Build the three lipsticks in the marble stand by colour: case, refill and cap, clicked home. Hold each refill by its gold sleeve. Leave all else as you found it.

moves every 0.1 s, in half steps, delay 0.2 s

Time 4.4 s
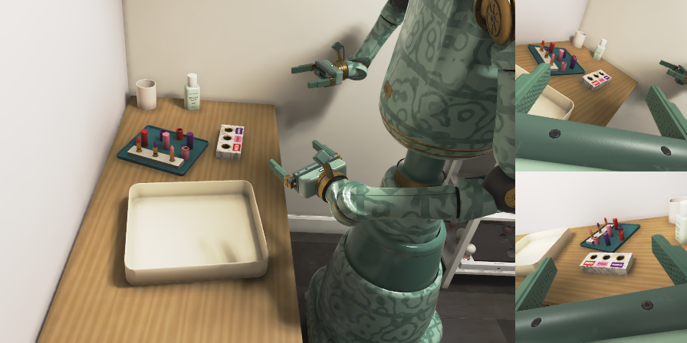C536 R552675623408507462462505593110e625603631 L534659486451508587585482549110e629631428

hold
B500500503
B500500512
B499500525
B499500537
B499500548
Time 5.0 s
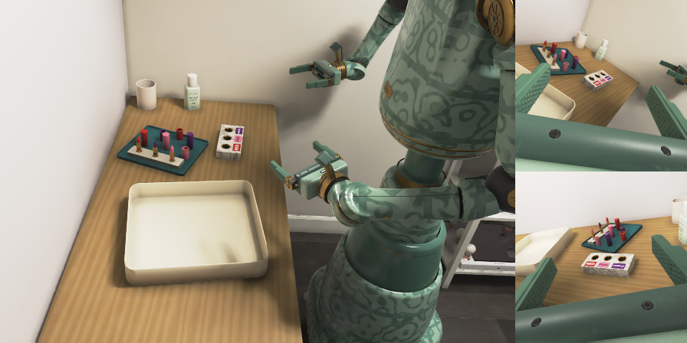C536 R549675622409507460460505592110e623603631 L535659484449508586584482551110e630631428

B498500558
B498500566
B498500571
B498500575
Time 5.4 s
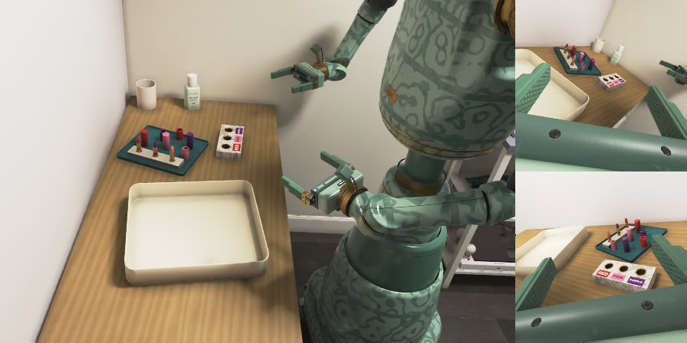C536 R533675609416507447447505585110e607603630 L540659471437508577575482563110e642631430

B498500578
B498500578
B498500576
B498500572
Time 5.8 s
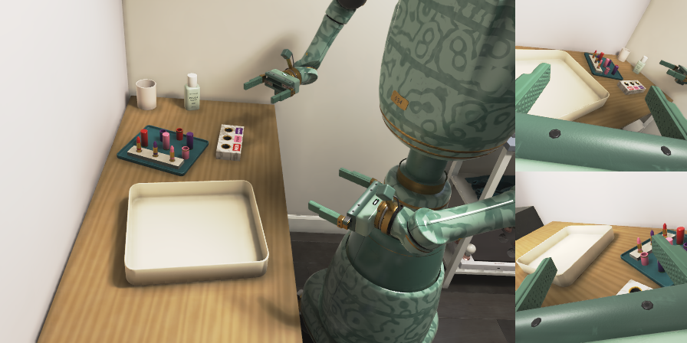C536 R514675586430507429429505570110e581603623 L552659453421508561559482579110e659630435

B498500565
B499500557
B499500547
B499500537
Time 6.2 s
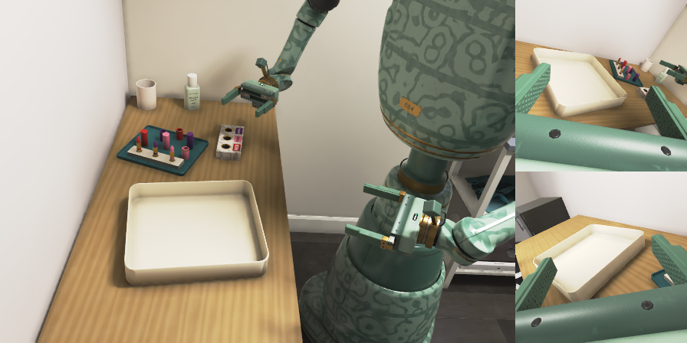C536 R501675562446507416416505554110e559603611 L566659439410508543541482589110e675630445

B499500525
B500500512
hold
hold
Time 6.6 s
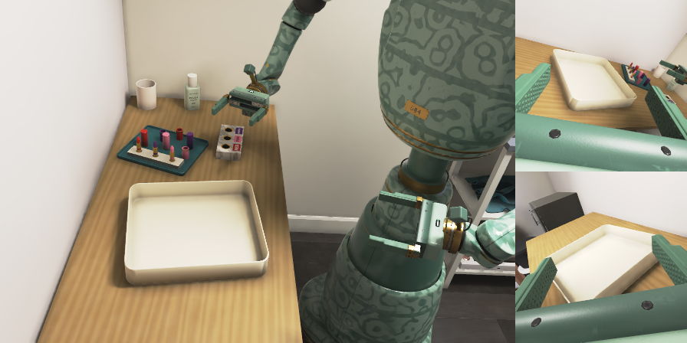C536 R497675549455507411411505546110e548603603 L573659434406508534532482593110e682630451

B500500500
R495494498499502503500
R481486497497508508500
R464474495494516513500
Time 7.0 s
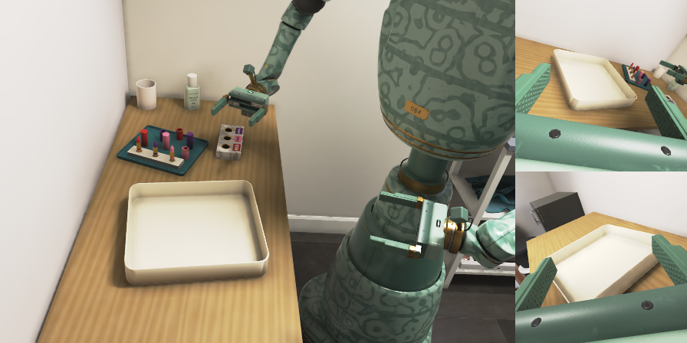C536 R497675549455507411411504546110e547603603 L573659434406508534532482593110e683631451

R448462495491524521500
R433448499489530526500
R421436508488540530500e497506493
R412428517487550533500e494506491
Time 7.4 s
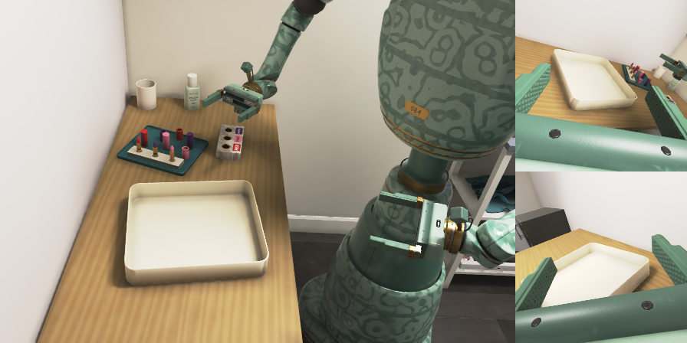C536 R488668548443497418418497557110e547604602 L573659434406508534532482593110e683631451

R406422529488558535500e498508490
R406418544489566532500e501510491
R409416564491574525500e503510492
R416422581490580519500e503510490
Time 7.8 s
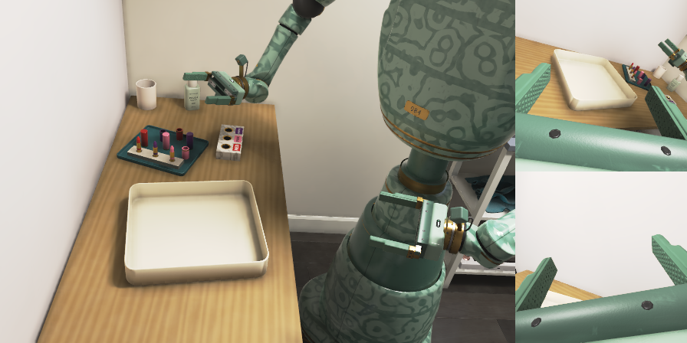C536 R469653553420474445447486584110e547605600 L573659434406508534532482593110e683631451

R426432596491584510500e502512488
R440448603490586497500e502512488
R457466608490586485500e502512488
R471484606486582471500
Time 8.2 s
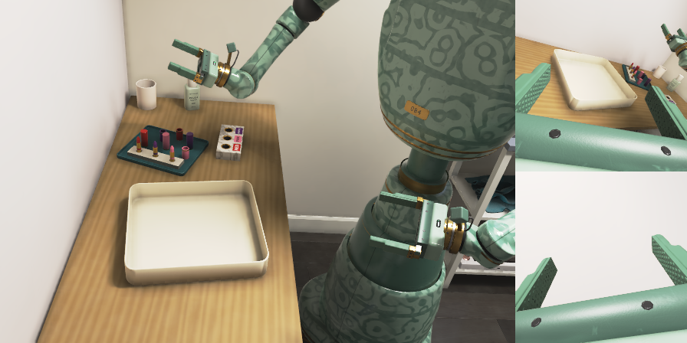C536 R452637571407463499504488599110e547607599 L573659434406508534532482593110e683631451

R484502597482574460500
R497516579478562451500
R506530558473548444500
R510536537470534441500e504510490
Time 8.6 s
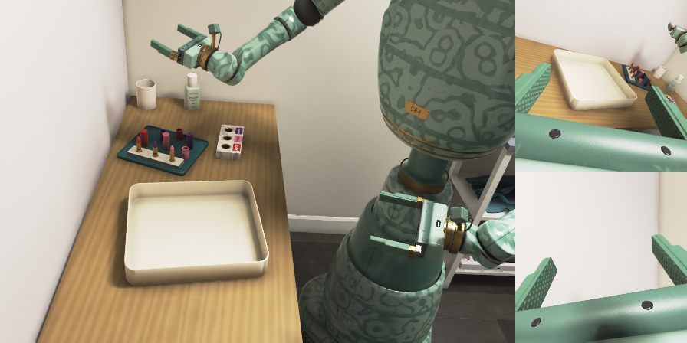C536 R446635592417487554555490583110e547609596 L573659434406508534532482593110e683631451

R512538515468520440500e506512489
R515534494464506441500e504510490
R515528477463494446500e503508492
R510518466465484454500e504508494
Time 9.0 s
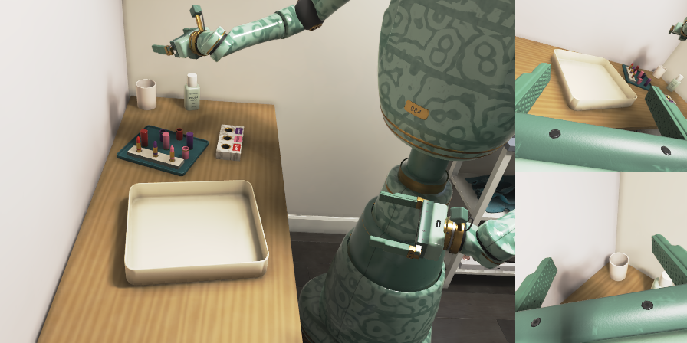C536 R448642598434534567565480573110e548611594 L573659434406508534532482593110e683631451

R509510458466476462500e504508494
R507498452467472470500e504506494
R505490453471470477500e504506494
R506486455474470484500e502506495
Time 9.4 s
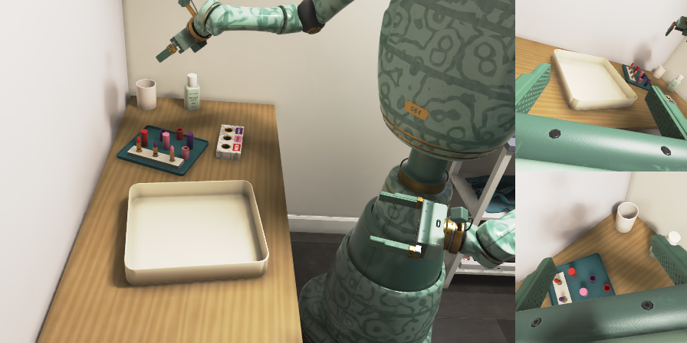C536 R451646590443568545548483586110e549613593 L573659434406508534532482593110e683631451

R503482460478472489500e503504497
R504480466483476494500e501502497
R503482475488480496500e501502497
R502488484492486497500e501502497
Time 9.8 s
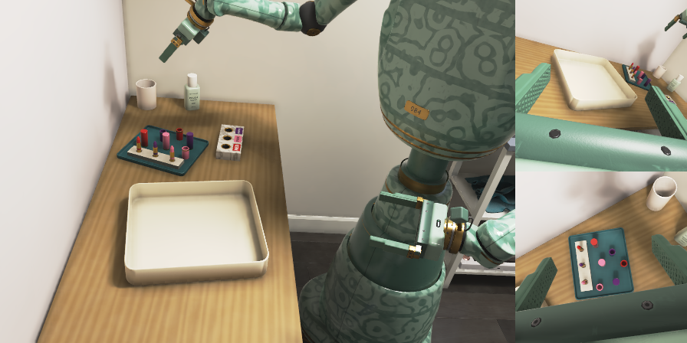C536 R451642580444580520527495596110e549614592 L573659434406508534532482593110e683631451

R501492491496494500500
R500498496498498501500
hold
hold
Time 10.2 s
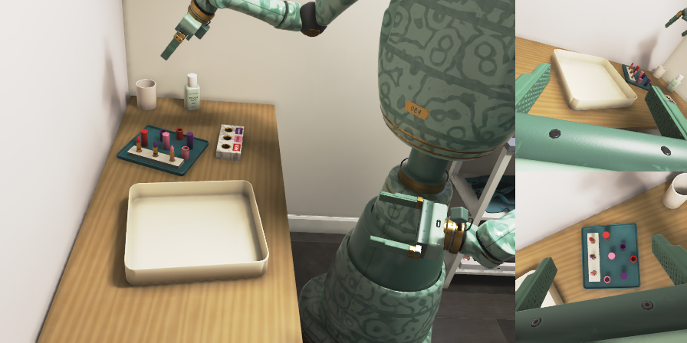C536 R452640577444582511518500598110e550615591 L573659434406508534532482593110e683630451

hold
R500502500e499496509 L500502500
R500512500e496490527 L502512499e507508486
R500524500e495494536 L502524499e512518476
R501536502e493502537 L500536500e510530477
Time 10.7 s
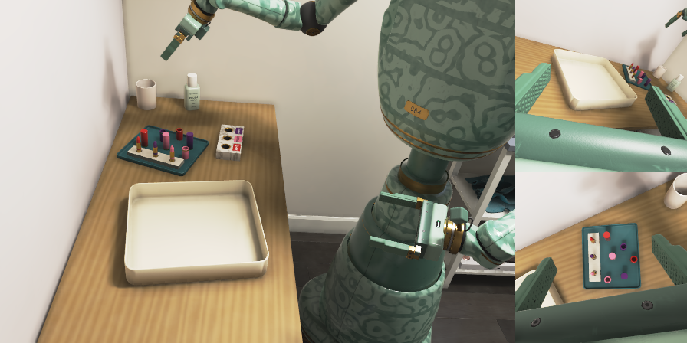C536 R452641577443582511518500598110e550614592 L573660434406507534532482593110e683631451

R500546500e494506535 L500546500e506536483
R500552500e492508529 L501552502e503538486
R500548500e494512522 L501550502e502538488
R500542500e494516517 L500544500e503538490
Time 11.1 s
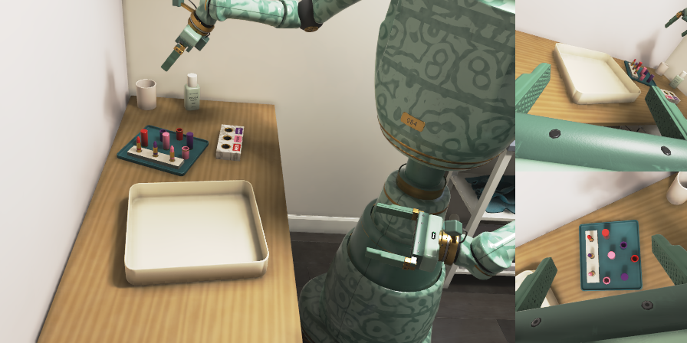C536 R452650577444582511518500598110e549614600 L573669434406508534532482593110e684636447

R500540500e493518516 L500542500e503538490
R500542500e494520513 L500542500e503538490
R500538500e494522511 L500538500502500499500e503538492
R500538500e496522510 L502538499e503538492
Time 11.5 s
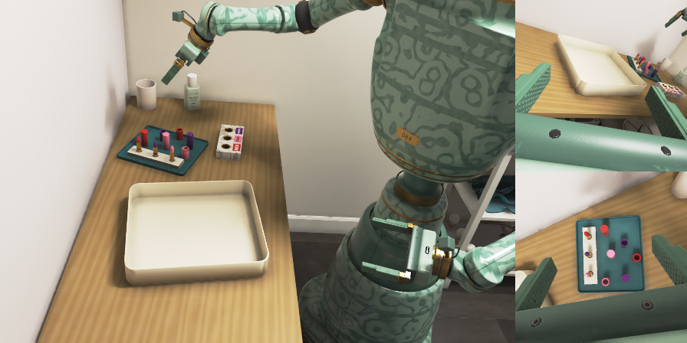C536 R452660577444582511518500598110e547618604 L573679434406508534532482593110e685645444

R500540500e493522509 L502542499e503538492
R500542500e495522509 L500542500e503538490
R500542500e495522509 L500542500e501538491
R500538500e494522507 L500538500e502536493
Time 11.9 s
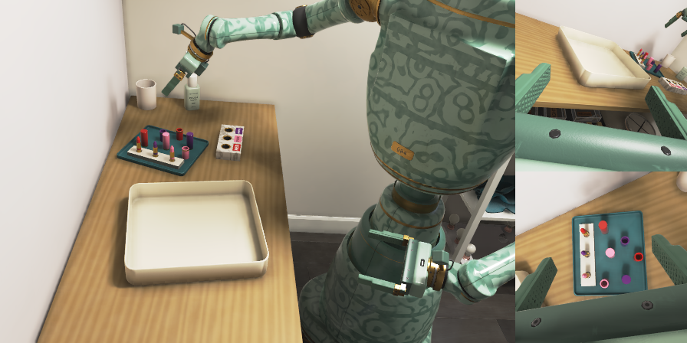C536 R452668577444582511518500598110e546622606 L573688434406508534532481593110e685653443

R503538501e494520507 L500536500e502536493
R500538500e494520507 L500540500e502536493
R500540500e494520507 L500540500e503536490
R500532500e494518507 L500532500e506534489
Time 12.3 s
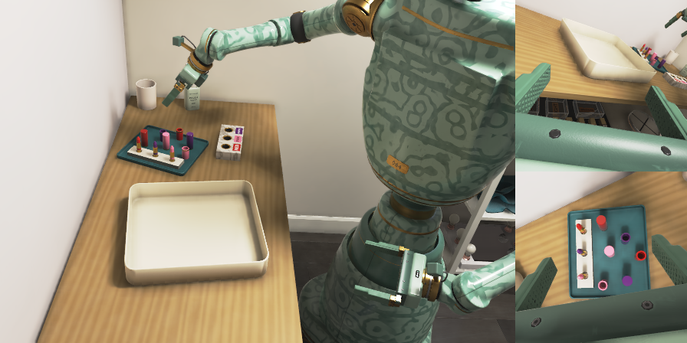C536 R452677577444582511518500598110e545627608 L573696434406508534532481593110e686661441

R501520502e497514508 L500522500498500501500e508528488
R502508499e496500506 Le506514489
hold
hold
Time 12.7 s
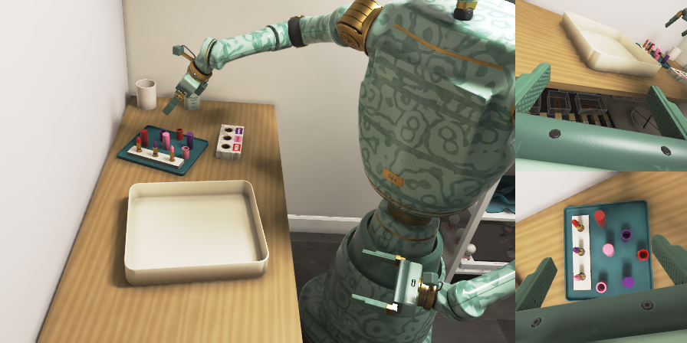C536 R452683577444582511518500598110e544631609 L573703434406508534532482593110e686668439

hold
hold
R496494506500506500492
R490494513500512500469
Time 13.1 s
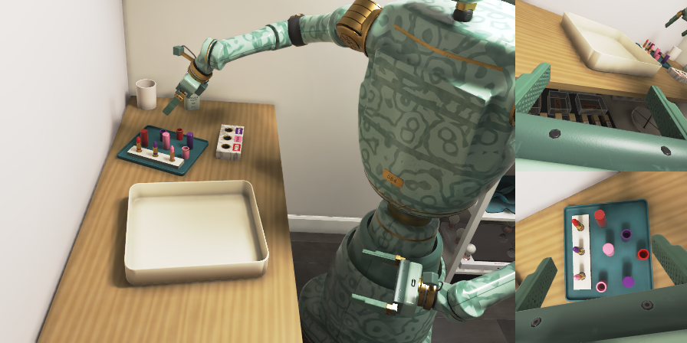C536 R452683577444582511518500598110e544630610 L573702434406508534532482593110e687668438

R482524524499522498500
R475558534499532498477
R468576539499536498500
R470582538497536499480e461528462
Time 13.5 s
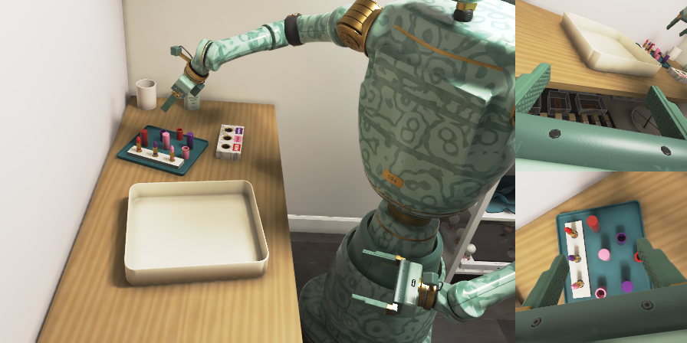C536 R449686581446583517530500595064e541630609 L573702434406508534532482593110e687668438

R473582536497536499500e468546452 L502500499
R478578532499532498496e475554448
R484562519499520498500
R492544507499510498500
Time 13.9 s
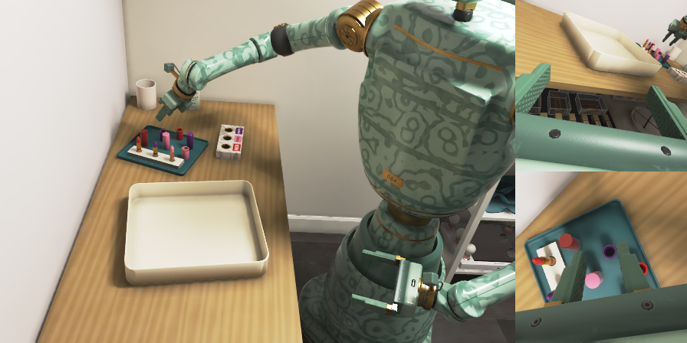C536 R443703589454583530555500584032e533635601 L573702434406508534532482593110e687668438

R499522503
hold
hold
hold
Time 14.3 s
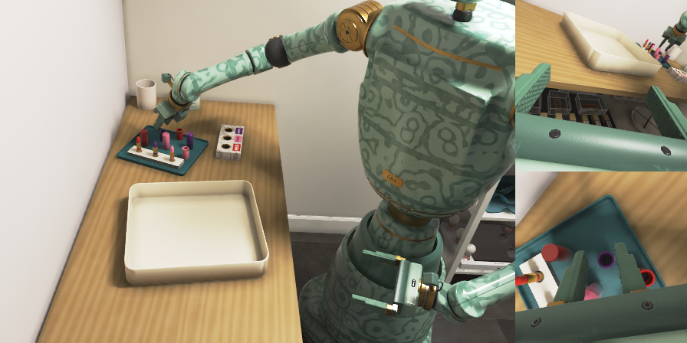C536 R441711592457584533560500580032e530642594 L573702434406508534532482593110e687668438

R501516502
R501532502
R501538502
R500532500
R500518500
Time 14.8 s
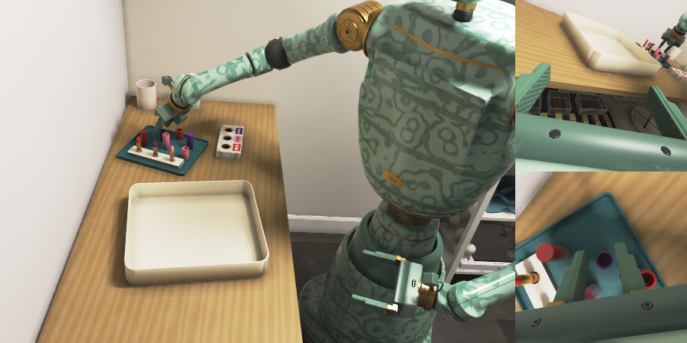C536 R441715592457584533560500580032e530643592 L573702434406508534532482593110e687668438

hold
hold
hold
hold
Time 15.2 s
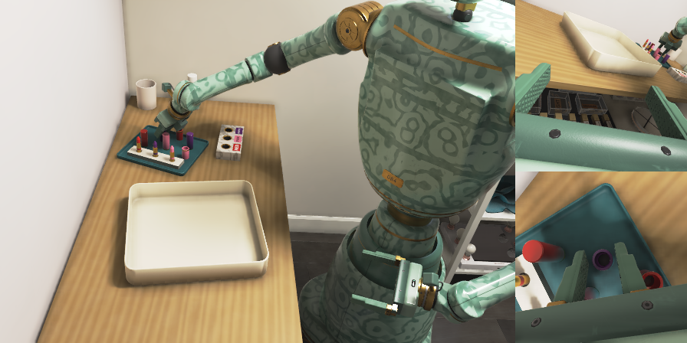C536 R441719592457584533560500580032e530645590 L573702434406508534532482593110e687668438

R500498500501500502486
hold
R502500499
hold
R500496500
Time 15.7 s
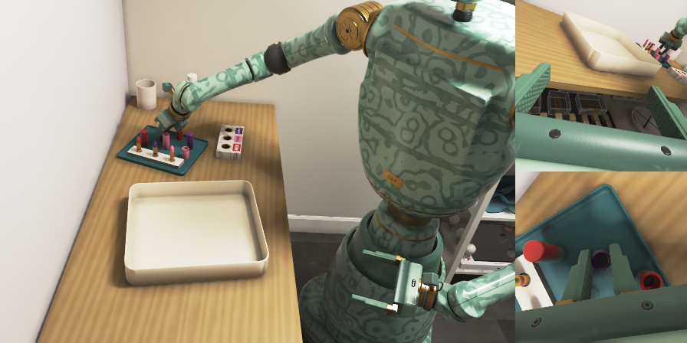C536 R441719592456583533560500580021e530645590 L573702434406508534532482593110e687668438

R501480502
R505458502500500500497
R529442508
R552436512500498500500e537450567
R574450514500496500500e555454569
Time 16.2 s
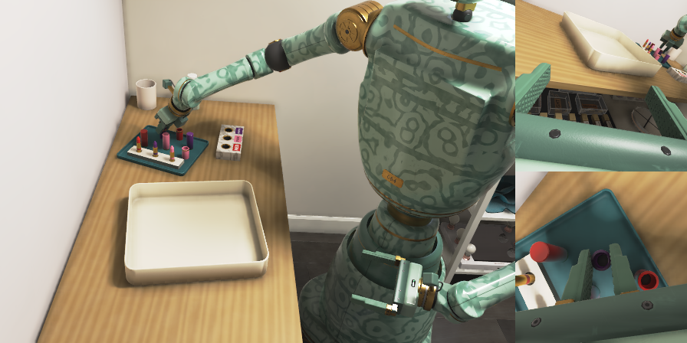C536 R441715592456583533560500580021e531643593 L573703434406508534532482593110e687668438

R589468514499496498500e571468560
R599484517499496498500
R600494519
R599500521502498499500
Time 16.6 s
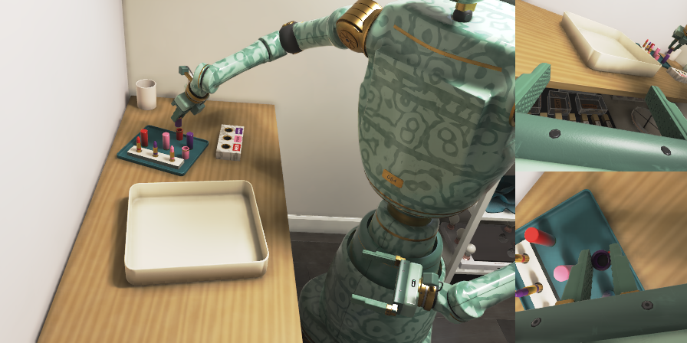C536 R456704594455584532558501581021e542634607 L573702434406508534532482593110e687668438

R599502521502496499500
R601504520500496500500
R600506519500496500500e606504507
R593510517500496500500e614524489
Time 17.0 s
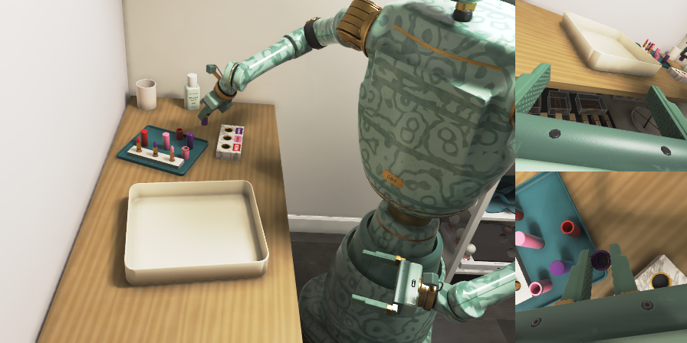C536 R477704597455584530556500583021e561632614 L573703434406508534532482593110e687668438

R583512514e612530477
R558518509500498500500e574520479
R532522505
R513516501
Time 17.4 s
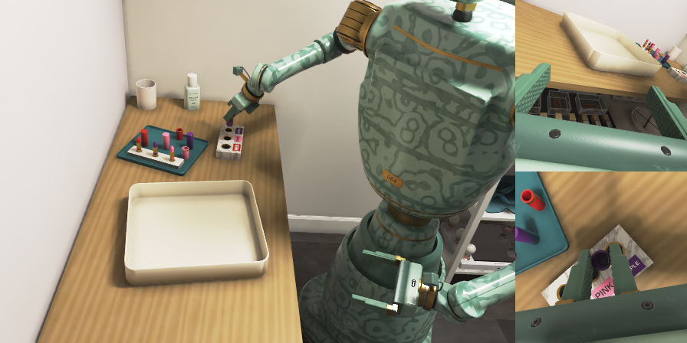C536 R497706601454584529554501584021e585635613 L573702434406508534532482593110e687668438

R504506500
hold
hold
R480500510
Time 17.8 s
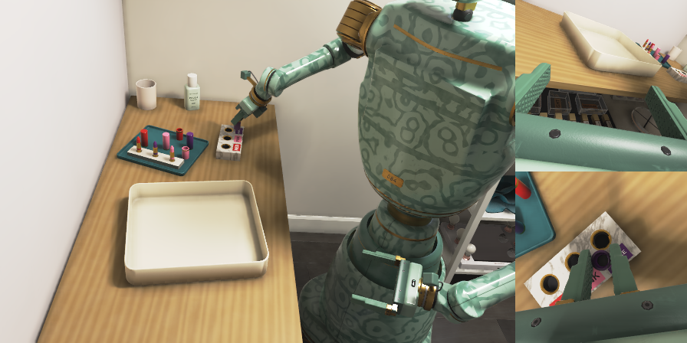C536 R501709601453584528553501585021e589636611 L573703434406508534532482593110e687668438

R464504518
R465512520
R477518513502500499500
R490522506
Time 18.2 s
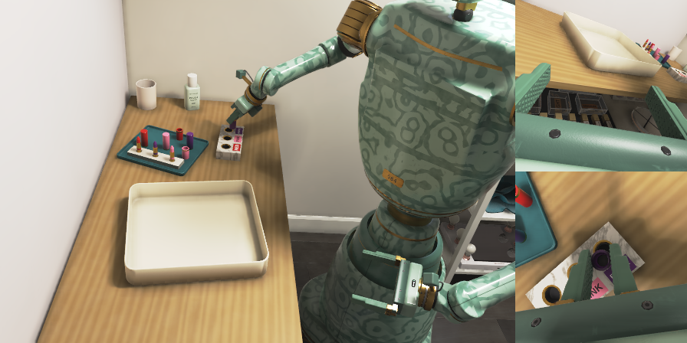C536 R496710604454584528553501585021e586636612 L573702434406508534532482593110e687668438

R496524501
R500526500
R502524499
R502514499
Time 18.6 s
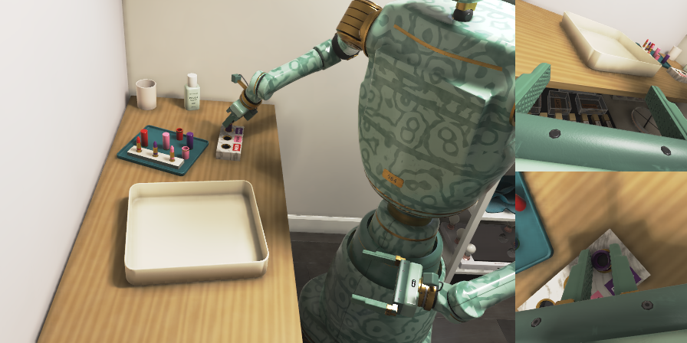C536 R494715605454584529553500585021e582638611 L573702434406508534532482593110e687668438

hold
hold
R500504500500500500511
hold
R500502500
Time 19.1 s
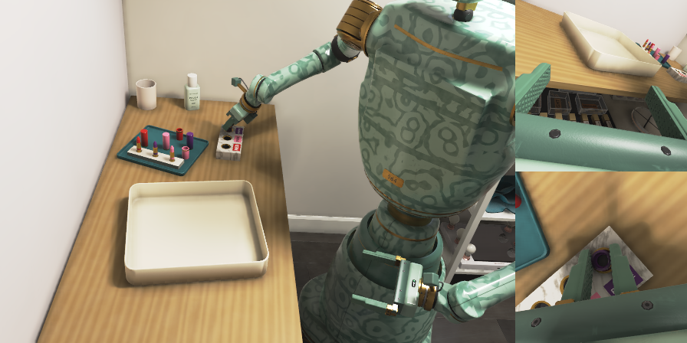C536 R494717605454584529553500585021e582640610 L573703434406508534532482593110e687668438

hold
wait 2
R500478500
R493456494
R466452475498496501500e475490508
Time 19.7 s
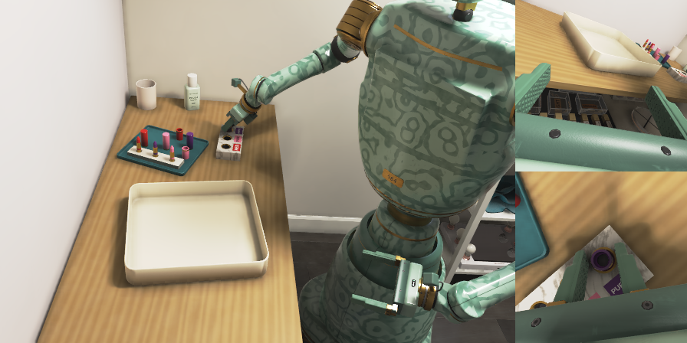C536 R494718605453584529553500585032e582640610 L573702434406508534532482593110e687668438

R441460454500492500500e445502502
R423472442500488500500e427512495
R417484436500488500500
R417490436500488500500
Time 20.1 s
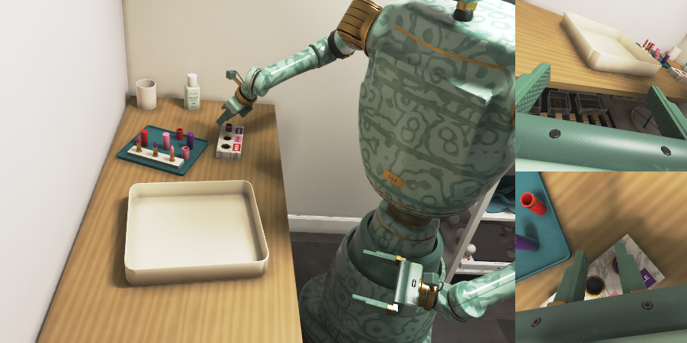C536 R488709600453584528551500586032e576638612 L573702434406508534532482593110e687668438

R419492435500488500500
R418492434497488499500
R418490434498490501497e415508465
R418490434500488500500e421510458
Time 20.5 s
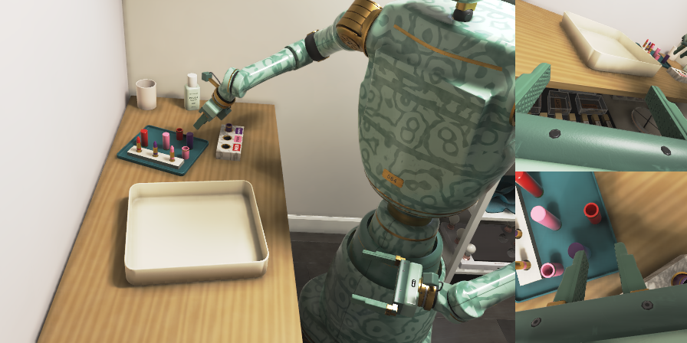C536 R470706587451584524543500590032e558641609 L573702434406508534532482593110e687668438

R420490435500488500500e423510453
R422492438498488501500e433512449
R430500444498490501500
R452510459500492500500
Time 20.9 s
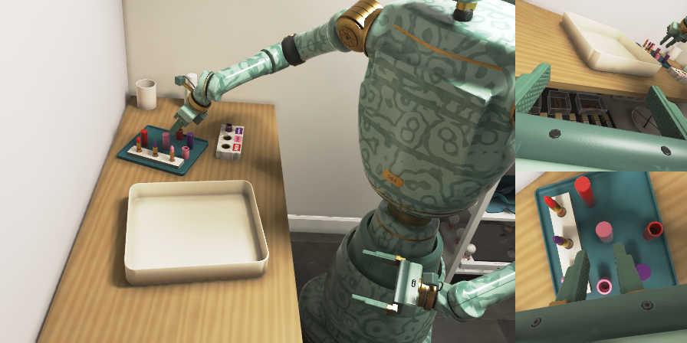C536 R452704573449584520535499594029e540643600 L573703434406508534532482593110e687668438

R473518476
R491514488498498501500
hold
R502500499
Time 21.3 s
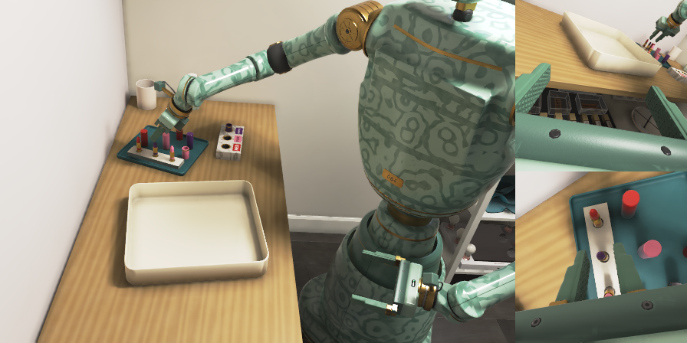C536 R441706564448584517530499595029e531646590 L573703434406508534532482593110e687668438

hold
R500502500
R500514500
R500528500
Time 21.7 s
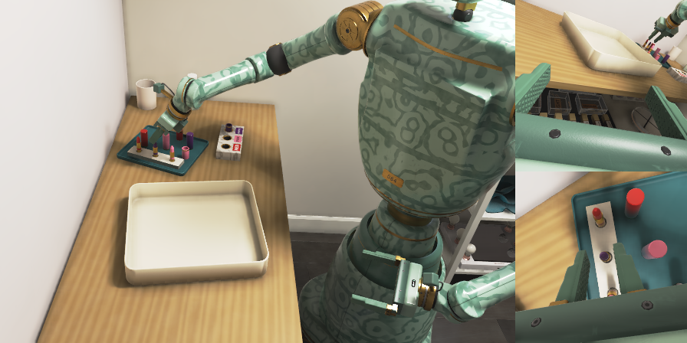C536 R440707564448584516530500595029e531646590 L573703434406508534532482593110e687668438

R500538500
R500542500
R502538499
R502528499
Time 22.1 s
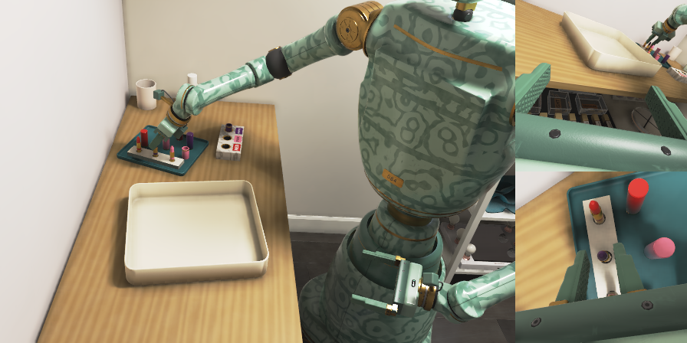C536 R440713564448584516530500595029e531648588 L573703434406508534532482593110e687668438

R503516501
hold
hold
R500498500
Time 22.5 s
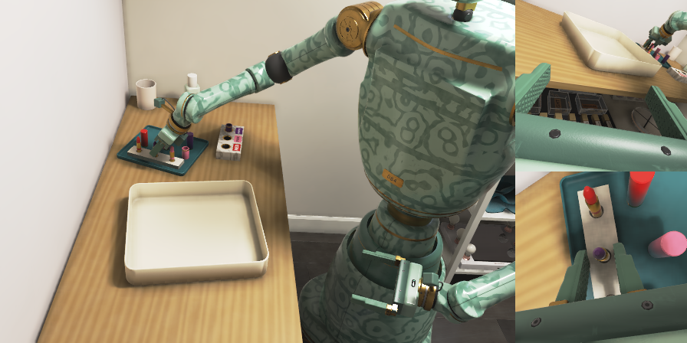C536 R440719564448584516530500595029e531650585 L573703434406508534532482593110e687668438

hold
hold
hold
R498498501
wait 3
R503498501500500500480
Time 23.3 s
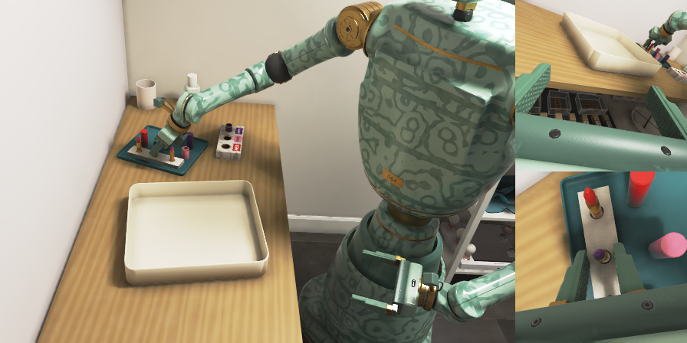C536 R440718564448584516530500595029e531650585 L573703434406508534532482593110e687668438

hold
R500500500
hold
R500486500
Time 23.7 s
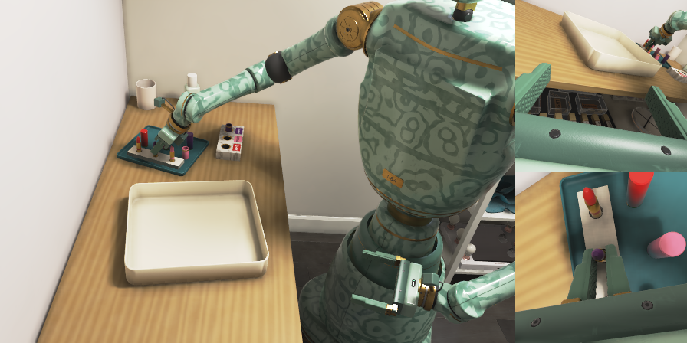C536 R440718564448584516530500595012e531650586 L573703434406508534532482593110e687668438

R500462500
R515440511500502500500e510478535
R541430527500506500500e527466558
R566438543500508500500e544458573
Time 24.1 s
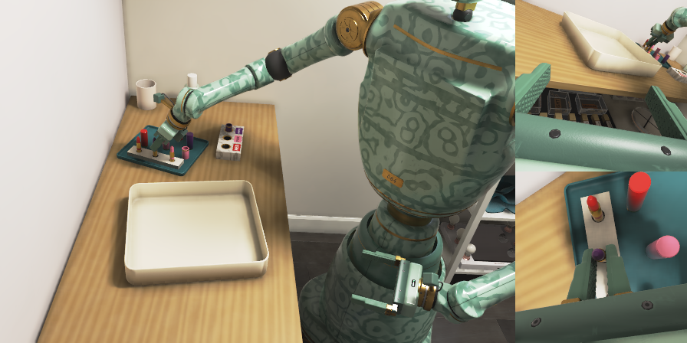C536 R440713564448584516530500595013e531649587 L573703434406508534532482593110e687668438

R585460552499510498500e560464571
R596480557499512498500e574474563
R597490561500512500500e587484552
R600494562502512499500e596492542
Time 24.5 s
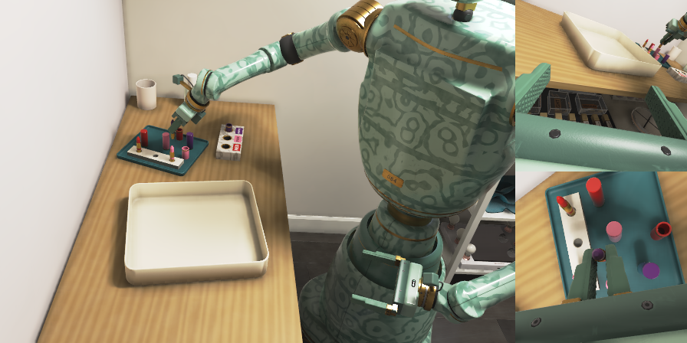C536 R455702573449584519536501593012e540641601 L573703434406508534532482593110e687668438

R600496564502512499500e602492535
R599496564502512499500e605490527
R599496564502512499500
R598498562500514500500
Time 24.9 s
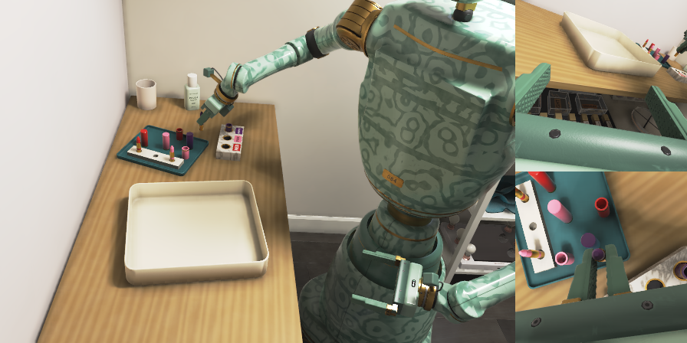C536 R476701585451584523543501590012e560639610 L573703434406508534532482593110e687668438

R594502559500512500500e613492498
R577508547502510499500e595508484
R551518531e562512482
R526518516500504500500
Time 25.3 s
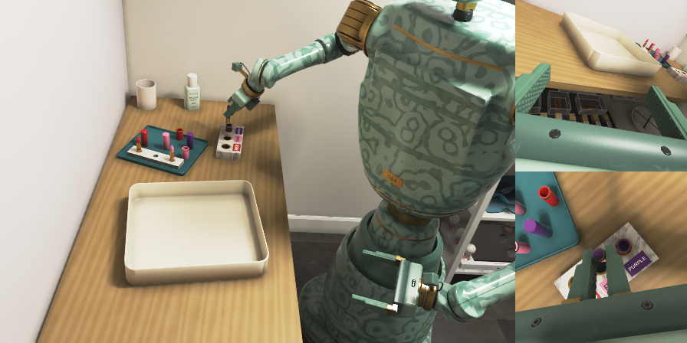C536 R497701598453584527551501586012e583636613 L573702434406508534532482593110e687668438

R511510506
R503502501
hold
hold
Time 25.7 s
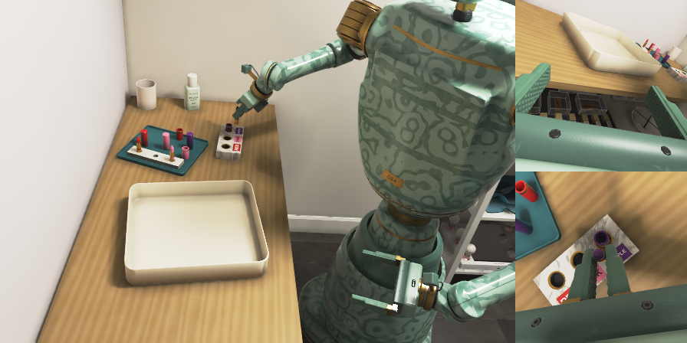C536 R502704601454584528553500585012e592637610 L573702434406508534532482593110e687668438

R484500508
R471504518
R469510519
R477516513
R490520506
